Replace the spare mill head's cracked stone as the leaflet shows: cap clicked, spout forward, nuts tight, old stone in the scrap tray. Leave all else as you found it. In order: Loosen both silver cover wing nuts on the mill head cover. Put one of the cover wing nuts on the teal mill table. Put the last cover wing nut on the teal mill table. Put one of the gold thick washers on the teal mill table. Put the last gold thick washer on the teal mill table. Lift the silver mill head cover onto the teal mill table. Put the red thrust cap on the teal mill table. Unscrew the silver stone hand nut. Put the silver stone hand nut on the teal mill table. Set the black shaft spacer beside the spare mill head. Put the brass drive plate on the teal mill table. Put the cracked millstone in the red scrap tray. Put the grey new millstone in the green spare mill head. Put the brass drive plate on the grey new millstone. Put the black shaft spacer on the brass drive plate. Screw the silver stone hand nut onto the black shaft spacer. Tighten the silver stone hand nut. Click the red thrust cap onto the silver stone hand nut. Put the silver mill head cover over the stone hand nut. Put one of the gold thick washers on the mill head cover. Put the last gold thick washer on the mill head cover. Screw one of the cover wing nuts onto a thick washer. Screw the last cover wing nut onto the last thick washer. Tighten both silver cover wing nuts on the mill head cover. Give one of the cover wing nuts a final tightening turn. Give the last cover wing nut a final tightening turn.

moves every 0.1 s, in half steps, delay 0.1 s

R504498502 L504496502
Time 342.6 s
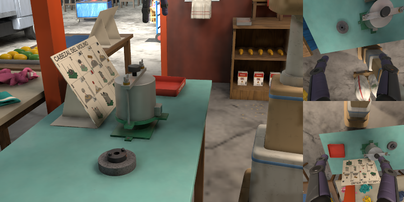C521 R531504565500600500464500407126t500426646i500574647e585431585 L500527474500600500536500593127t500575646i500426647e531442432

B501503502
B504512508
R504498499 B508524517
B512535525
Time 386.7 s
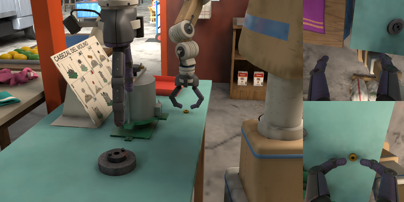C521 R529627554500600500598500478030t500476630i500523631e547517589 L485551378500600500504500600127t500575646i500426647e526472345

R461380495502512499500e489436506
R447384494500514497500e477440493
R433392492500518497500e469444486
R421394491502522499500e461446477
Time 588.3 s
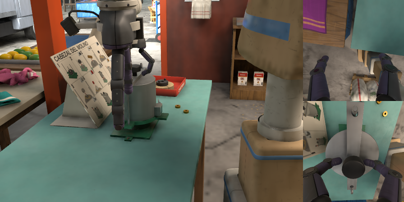C521 R481585526504600499597496477055t500462632i500534630e516488556 L485551375500600500503500600127t500575646i500426647e526472343

Ri500497501
Rt500503499
hold
R503496500i500499500
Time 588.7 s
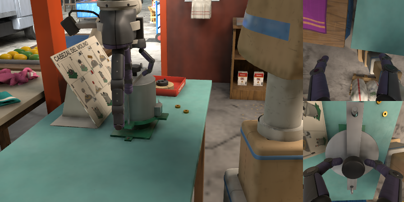C521 R481585526504600499597496477049t500467630i500533631e516488556 L485551375500600500503500600127t500575646i500426647e526472343

R503492500
R503486500
R503468500
R503450500
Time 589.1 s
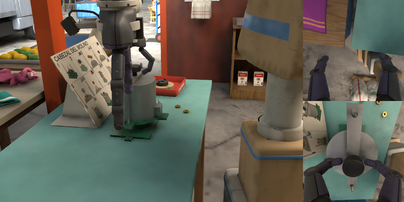C521 R481582526504600499597496477049t500467630i500532631e517486557 L485551375500600500503500600127t500575646i500426647e526472343

R503442500
R503446500
R504466502
R503490500
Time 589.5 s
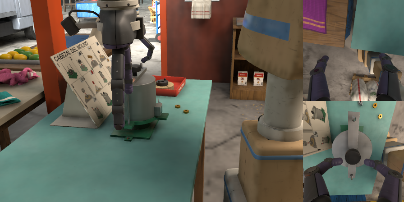C521 R481572526504600499597496477049t500467630i500532631e519480557 L485551375500600500503500600127t500575646i500426647e526472343

R503502500
hold
hold
hold
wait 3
